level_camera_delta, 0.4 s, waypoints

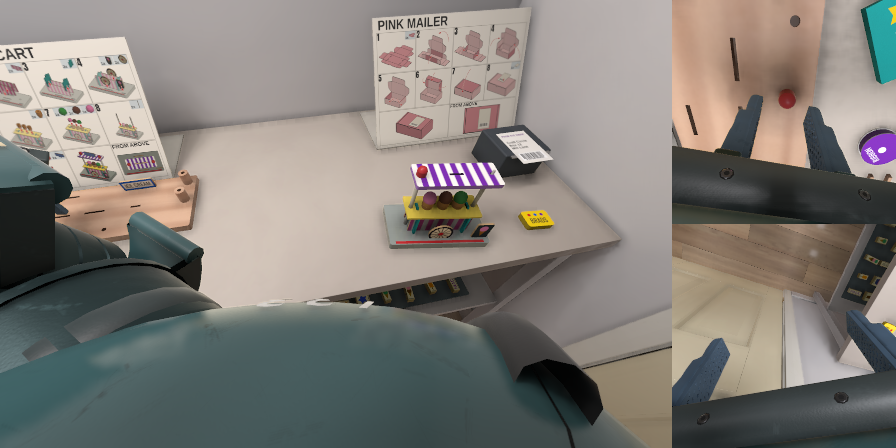R 442 135 14, 0 100 0, -67 0 74, 110. L -561 418 330, 1 100 0, 0 0 -100, 40. Base. Head 31 53. Camera 1277, 0 80 61, 100 0 0

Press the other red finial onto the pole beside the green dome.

R500500500500500500500 L501519498501500501491 E500500
